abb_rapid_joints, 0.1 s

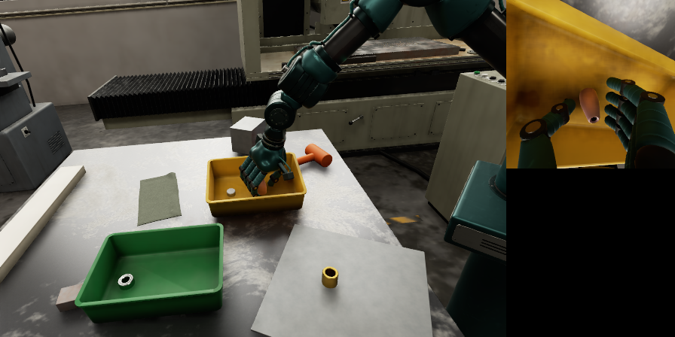R joints -33 46 97 9 23 -40, 602 321 777, 28 2 -96, 35 93 12, 44, tips 0 -32 144, 35 30 147, 12 30 147, -12 29 147, -35 31 147. Camera 127 871 1265, 58 -63 -51, -76 -65 -6
MoveAbsJ [-33.0,45.8,96.9,8.9,22.6,-39.9], vmax, fine, tool0;
g_MoveTo 44.0;
Set_thumb [0.0,-32.4,144.0];
Set_index [34.5,30.2,146.8];
Set_middle [11.5,30.2,147.0];
Set_ring [-11.5,29.4,146.7];
Set_little [-34.5,30.5,146.8];

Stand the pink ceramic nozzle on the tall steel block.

MoveAbsJ [-33.0,46.0,96.9,8.8,22.4,-39.9], vmax, fine, tool0;
g_MoveTo 40.5;
Set_thumb [0.0,-30.4,144.0];
Set_index [34.5,28.1,146.3];
Set_middle [11.5,28.1,146.5];
Set_ring [-11.5,27.9,146.7];
Set_little [-34.5,29.3,146.5];
